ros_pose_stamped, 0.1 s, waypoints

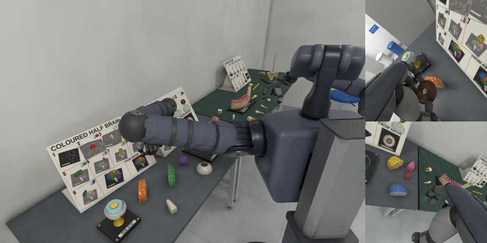R 542 -83 263, 0 0 -100, 87 50 0, 69, tips 15 5 124, 24 88 125, 6 89 125, -10 40 66, -21 40 59. L 248 545 166, 0 0 -100, 72 -69 0, 26, tips 16 -19 106, 16 -76 107, 6 -45 65, -10 -42 58, -22 -41 52. Base. Camera -532 395 730, 88 1 -47, -1 -100 -4
right_pose: {position: {x: 0.5424, y: -0.0830, z: 0.2627}, orientation: {x: -0.501, y: -0.866, z: 0.000, w: 0.001}}
right_gripper: {position: 0.0688}
right_thumb: {thumb_x: 0.0149, thumb_y: 0.0048, thumb_z: 0.1244}
right_index: {index_x: 0.0238, index_y: 0.0883, index_z: 0.1255}
right_middle: {middle_x: 0.0059, middle_y: 0.0888, middle_z: 0.1252}
right_ring: {ring_x: -0.0102, ring_y: 0.0402, ring_z: 0.0660}
right_little: {little_x: -0.0213, little_y: 0.0395, little_z: 0.0590}
left_pose: {position: {x: 0.2481, y: 0.5448, z: 0.1660}, orientation: {x: 0.920, y: 0.392, z: 0.001, w: 0.000}}
left_gripper: {position: 0.0261}
left_thumb: {thumb_x: 0.0162, thumb_y: -0.0192, thumb_z: 0.1063}
left_index: {index_x: 0.0164, index_y: -0.0759, index_z: 0.1072}
left_middle: {middle_x: 0.0063, middle_y: -0.0446, middle_z: 0.0646}
left_ring: {ring_x: -0.0103, ring_y: -0.0424, ring_z: 0.0577}
left_little: {little_x: -0.0217, little_y: -0.0410, little_z: 0.0524}
base: {forward: 0.0000, left: 0.0000, turn_left: 0.000}

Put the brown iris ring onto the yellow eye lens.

right_pose: {position: {x: 0.5435, y: -0.0835, z: 0.2627}, orientation: {x: -0.497, y: -0.868, z: 0.001, w: 0.001}}
right_gripper: {position: 0.0693}
right_thumb: {thumb_x: 0.0149, thumb_y: 0.0043, thumb_z: 0.1244}
right_index: {index_x: 0.0238, index_y: 0.0881, index_z: 0.1255}
right_middle: {middle_x: 0.0058, middle_y: 0.0897, middle_z: 0.1252}
right_ring: {ring_x: -0.0102, ring_y: 0.0402, ring_z: 0.0655}
right_little: {little_x: -0.0210, little_y: 0.0396, little_z: 0.0591}
left_pose: {position: {x: 0.2492, y: 0.5430, z: 0.1659}, orientation: {x: 0.921, y: 0.389, z: 0.002, w: -0.003}}
left_gripper: {position: 0.0109}
left_thumb: {thumb_x: 0.0161, thumb_y: -0.0219, thumb_z: 0.1054}
left_index: {index_x: 0.0166, index_y: -0.0716, index_z: 0.1064}
left_middle: {middle_x: 0.0063, middle_y: -0.0437, middle_z: 0.0658}
left_ring: {ring_x: -0.0106, ring_y: -0.0419, ring_z: 0.0575}
left_little: {little_x: -0.0211, little_y: -0.0405, little_z: 0.0527}
base: {forward: -0.0475, left: -0.0021, turn_left: 0.098}
